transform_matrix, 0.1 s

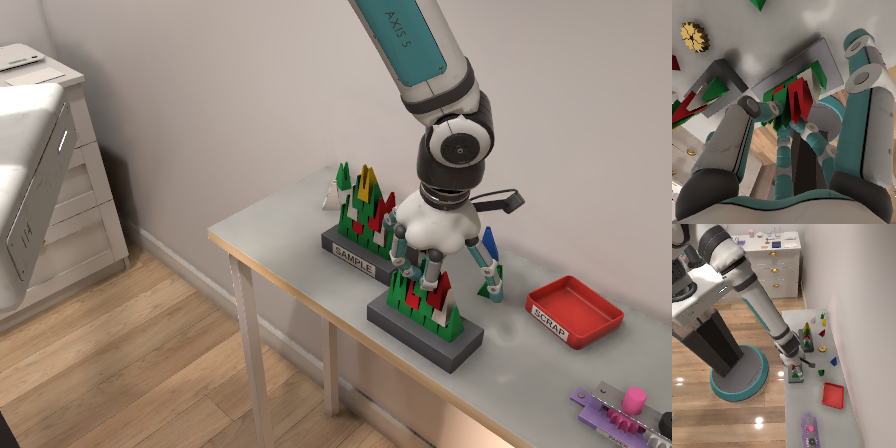R 595 86 127, 1 22 -98, -82 -56 -13, 14, tips 0 -15 146, 94 -31 143, 9 12 146, -9 11 147, -94 -31 143. Base. Camera 352 -503 652, 16 80 -58, 98 -20 -2
matrix: 0.573 -0.819 0.007 0.595 -0.801 -0.558 0.217 0.086 -0.174 -0.130 -0.976 0.127; gripper: 0.014; thumb: 0.000 -0.015 0.146; index: 0.094 -0.031 0.143; middle: 0.009 0.012 0.146; ring: -0.009 0.011 0.147; little: -0.094 -0.031 0.143
base: 0.000 0.000 0.000

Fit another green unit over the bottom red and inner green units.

matrix: 0.573 -0.819 0.008 0.595 -0.801 -0.558 0.217 0.086 -0.173 -0.131 -0.976 0.123; gripper: 0.000; thumb: 0.000 -0.010 0.144; index: 0.094 -0.030 0.142; middle: 0.008 0.008 0.144; ring: -0.008 0.007 0.145
